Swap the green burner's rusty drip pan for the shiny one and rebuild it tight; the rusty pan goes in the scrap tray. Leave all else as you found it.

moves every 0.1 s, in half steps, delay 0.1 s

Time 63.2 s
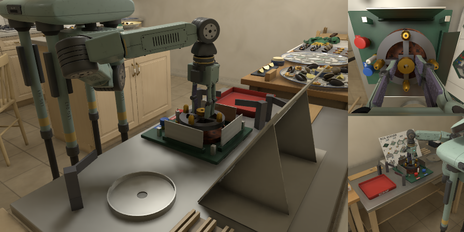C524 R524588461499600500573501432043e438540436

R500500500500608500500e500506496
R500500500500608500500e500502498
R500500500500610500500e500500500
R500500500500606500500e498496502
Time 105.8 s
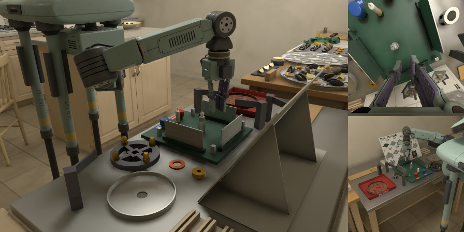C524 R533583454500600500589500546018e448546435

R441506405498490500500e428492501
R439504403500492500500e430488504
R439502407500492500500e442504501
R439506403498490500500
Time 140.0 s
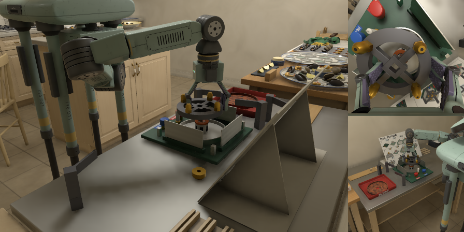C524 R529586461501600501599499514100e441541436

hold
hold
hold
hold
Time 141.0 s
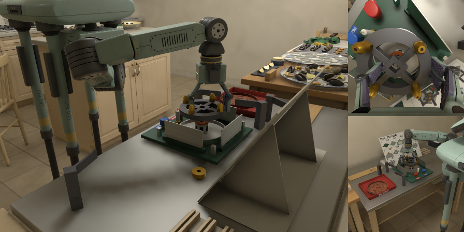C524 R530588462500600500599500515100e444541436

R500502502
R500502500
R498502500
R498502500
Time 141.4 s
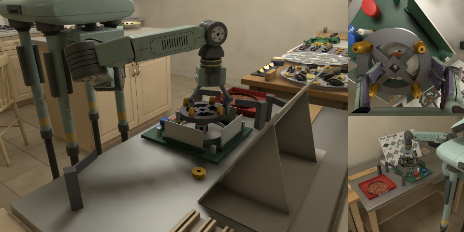C524 R530590462500600500599500515100e444542436

R500502500
R500502500
R498502502
R498504502
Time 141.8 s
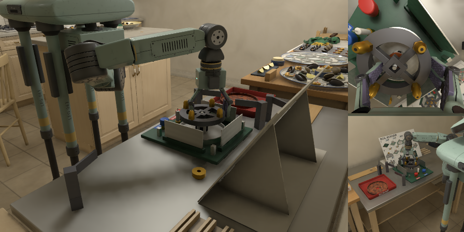C524 R530592462500600500599500515100e444543435

R500502500
R500502500
R498502500
R498502500
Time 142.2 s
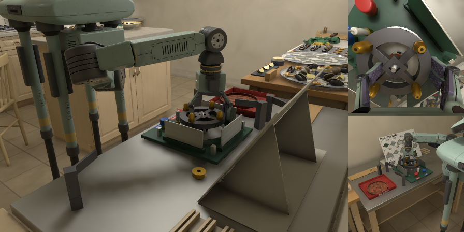C524 R530594462500600500599500515100e444544435

R498502500
R500500500
hold
hold
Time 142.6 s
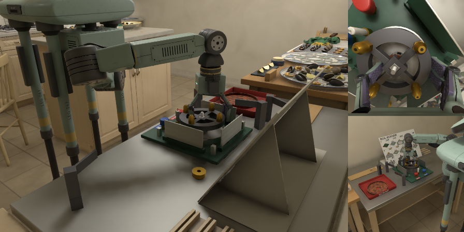C524 R530596462500600500599500515100e444545435

R500492500
hold
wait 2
R500500500500500500512
hold
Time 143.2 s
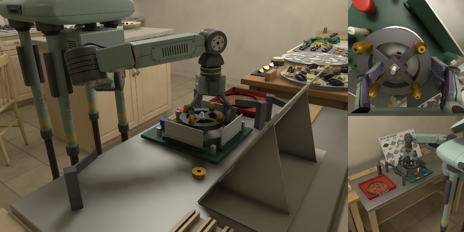C524 R530596462500600500599500515100e444545435

hold
hold
hold
hold
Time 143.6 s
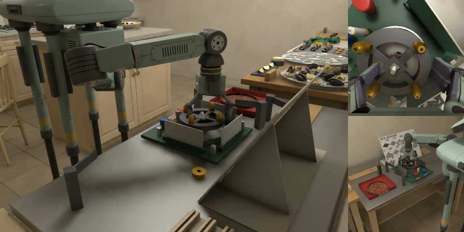C524 R530596462500600500599500515112e444545435

R498492500
R498474500
R498448500
R500420500
R496412482500496500500
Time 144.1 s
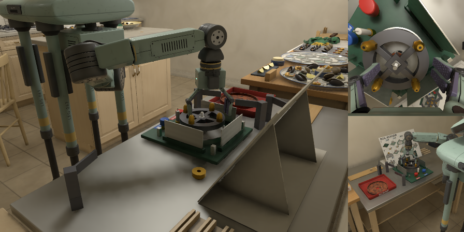C524 R529592462500600500599500515112e444543436

R489442445500486500500
R482474409500476500460
R478498396500472502460
R478508394500470502460
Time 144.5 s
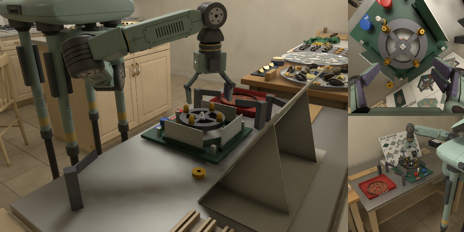C524 R527577451500600500597500524110e441540436

R478514396498470500460
R476518394498472500460
R476520392498472500462e482510496
R478524396498472500500e484494501
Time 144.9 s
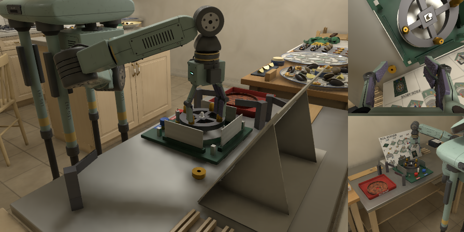C524 R522579428500600501589500545079e437547434

R481530403498474500500e492504499
R485548423498478500500e493524493
R492578457
R497588488
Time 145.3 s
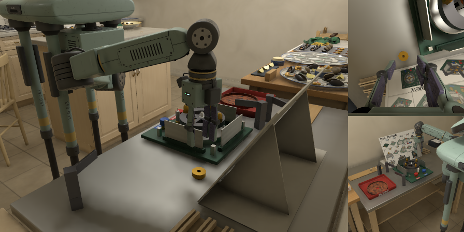C524 R518586408499600501579500561050e435549433

R500574500
R500548502
R500522500
R500506500500500498500
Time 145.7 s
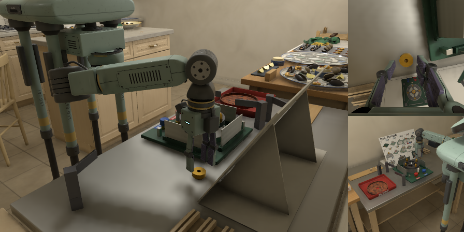C524 R518602406499600500578501562050e433556431

hold
hold
R500514500
R500528500
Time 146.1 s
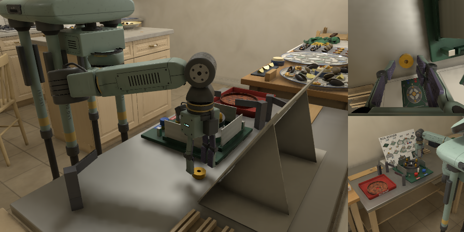C524 R518603406500600500578500562050e432557431

R500532500
R502524502
hold
R500502500
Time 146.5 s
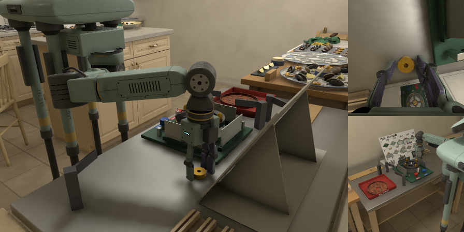C524 R518608406500600500578500562050e431560430

R500500500500500500477
hold
R500500500
hold
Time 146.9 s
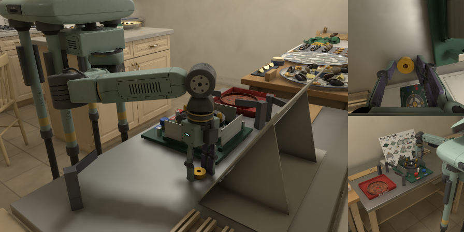C524 R518609406500600500578500562046e431560430

hold
hold
hold
hold
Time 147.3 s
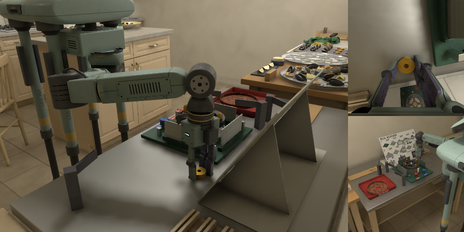C524 R518609406500600500578500562036e431560430

hold
hold
R500476500
R500450500
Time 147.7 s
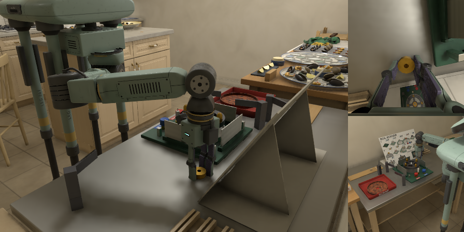C524 R518609406500600500578500562035e431560430

R500420500
R500404504
R502398522500496500500
R506412546500492502500
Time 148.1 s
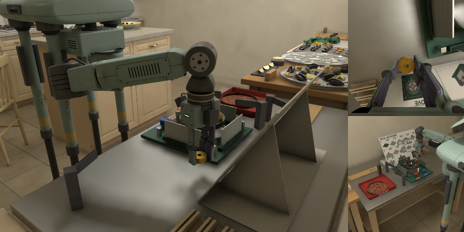C524 R518594407500600500578500562035e433553432

R509446573500490502500
R511476595500488500500
R512494607500486500500
R512498607502484500500
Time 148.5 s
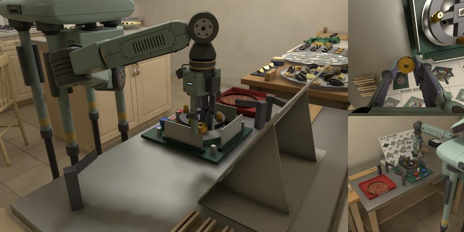C524 R520581421500600499574501568035e434545434

R512500611502484500500
R512502611502486500500
R512500605502486500500
R511502597502486500500e523486506
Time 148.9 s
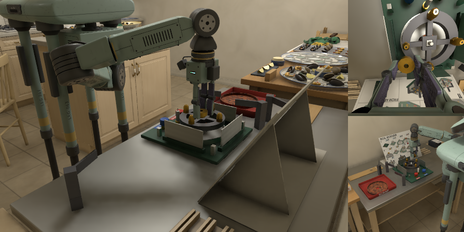C524 R522581445500600499566501576035e436544435

R509512572502490500500
R504522538502494500500
R501518514
R502506504
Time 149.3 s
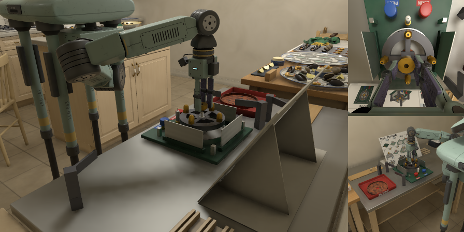C524 R524583460500600499559500580035e439543435

hold
hold
hold
R500502500
R500506500
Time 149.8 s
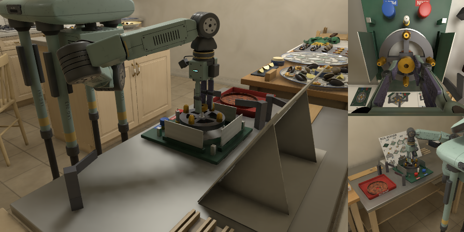C524 R524584461500600500559500581035e440543435

R500508500
R500510500
R500510500
R500508500
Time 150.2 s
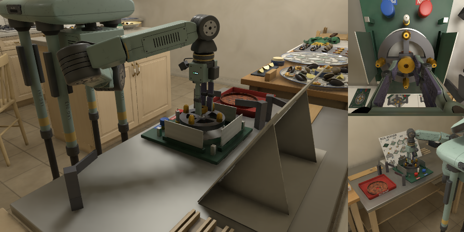C524 R524586461500600500559500581035e440544435

R500508500
R500508500
hold
hold
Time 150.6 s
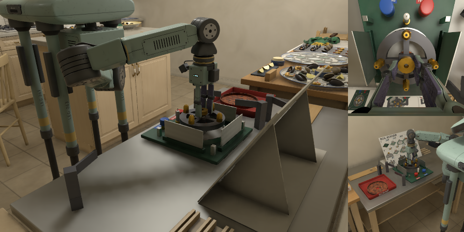C524 R524587461500600500559500581035e440545434

R498502500500544500500
R498502500500586500500
R498502500500602500500e491476511
R498502500500604500500e495486507
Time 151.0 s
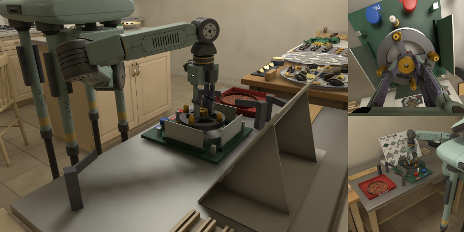C524 R524588461500600500586500552035e438542436

R498502500500606500500e498500500
R500502502500604500500e498498500
R500502502500604500500e500500500
R500502502500604500500e498498500
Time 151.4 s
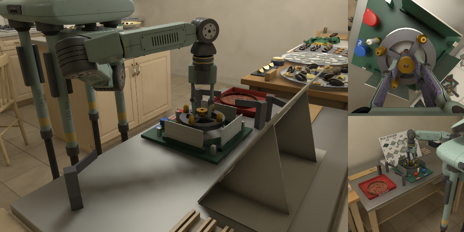C524 R524588461500600500597500477035e438540436

R500502502500604500500e500502498
R500502502500602500500e498500500
R502502502500604500500e500502500
R502502502500604498500e498498500
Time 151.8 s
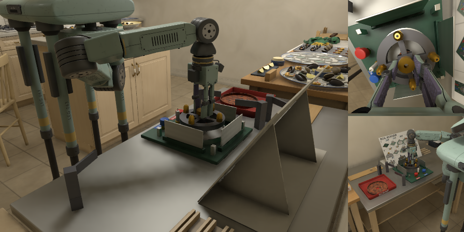C524 R523588461500600500554500416035e438540436

R502502502500602498500e502500500
R502502500500604500500e500498500
R502502500500604500500e502510496
R504502500500604500500e500500500
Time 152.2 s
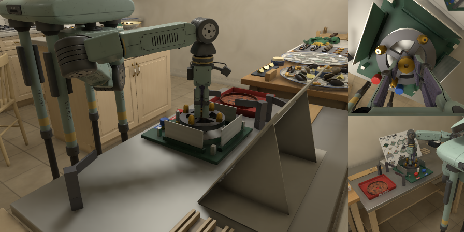C524 R524588461500600500480500402035e438540436

R504502500500604500500e502504498
R504502500500604498500e498496502
R504502498500604498500e500504498
R502502498500604500500e500496502
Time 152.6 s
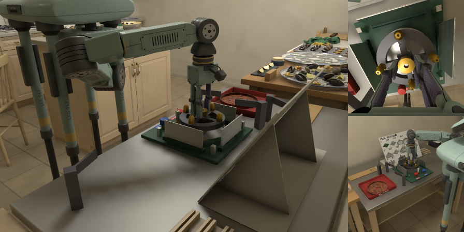C524 R524588461500600500418500443035e438540436

R502502498500604500500e500504498
R502502498500602500500e496498500
R502502498500602500500e500504498
R502502498500604500500e498494502
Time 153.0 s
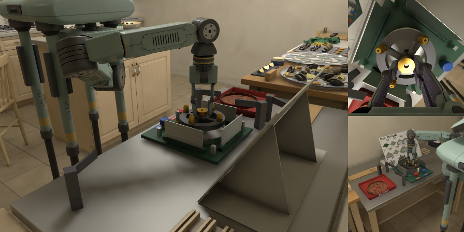C524 R524588461500600500401500516035e438540437

R502502496500604500500
R500502496500596500500e496492504
R500502498500562500500e501512494
R500502498500522500500
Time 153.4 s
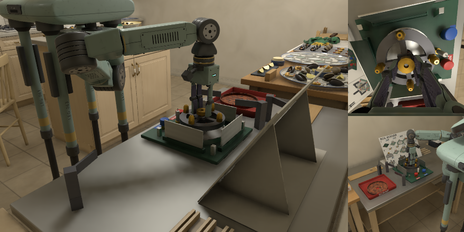C524 R524588461500600500436500577035e438537438

hold
hold
R500502498500500500510
R500502498500500500508
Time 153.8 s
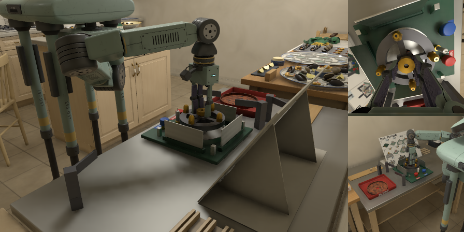C524 R524588461500600500439500579035e438538437

hold
hold
R500500500500492500500
R500500500500456500500
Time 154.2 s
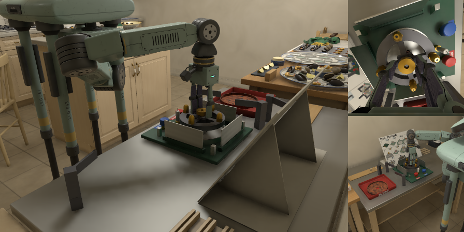C524 R524588461500600500439500579044e438539437

R500500500500416500500
R500500500500396500500e512546483
R500500500498390500500
R500500500498390500500e507526491
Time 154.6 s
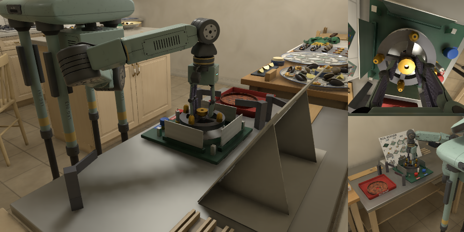C524 R524588461500600500404500529043e439545434

R500500500500394500500e502508498
R500500500500392500500e498498500
R500500500500390500500e500500500
R500500500500390500500e502506498
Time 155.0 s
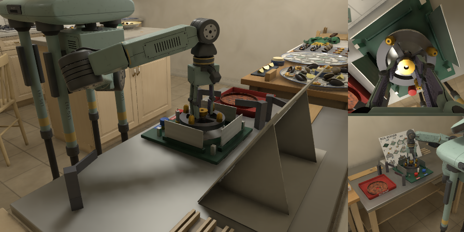C524 R524588461500600500413500452043e441548433

R500502500500390500500e500502500
R500500500500394500500e500502500
R498500500500392500500e498494502
R500500500500390500500e500500500
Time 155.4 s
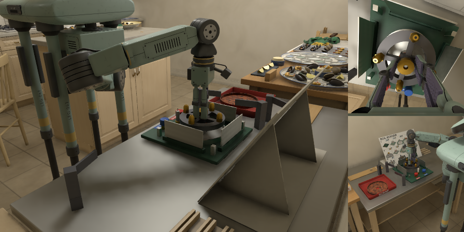C524 R524588461500600500474500403043e441549433

R500500500500390500500e500498500
R500500500500392500500e502502500
R500500500500392500500e498494502
R500500500500392500500
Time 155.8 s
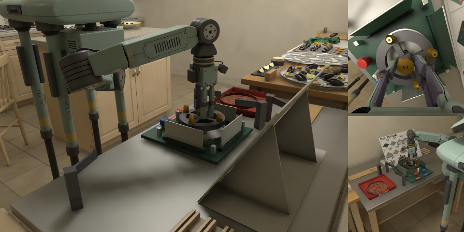C524 R524588461500600500552500415043e441548433

R500500500500390500500e500500500
R500502500500390500500e502502500
R498498500500392500500e498492502
R500500500500392500500e502500500
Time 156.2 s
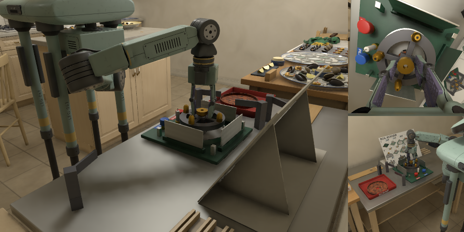C524 R524588461500600500595500470043e441549433

R500500500500392500500e498492502
R500502500500394500500e502502500
R500500500500392500500e498498500
R500500500500392500500e502502500
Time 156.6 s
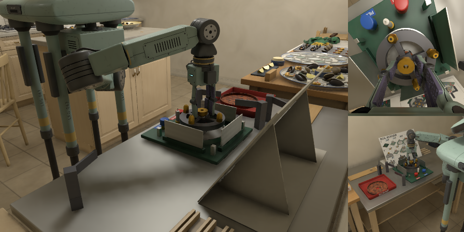C524 R524588461500600500583500556043e441548433

R500498500500390500500e498492502
R500500500500390500500e502502500
R500500500500398500500
R500502500500436500500
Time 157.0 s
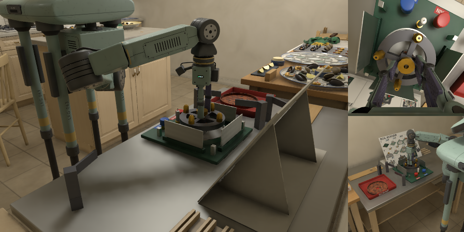C524 R524588461500600500517500599043e441548433

R500500500
hold
R500500500500500500485
hold
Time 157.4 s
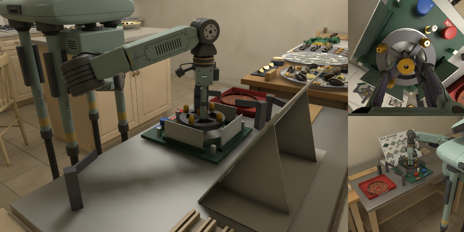C524 R524588461500600500498500600043e442551433

R500500500
hold
hold
hold
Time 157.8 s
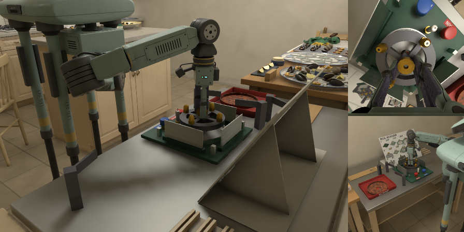C524 R524588461500600500498500600035e442551433

R500500500500500500492
hold
hold
hold
R500500500500546500500
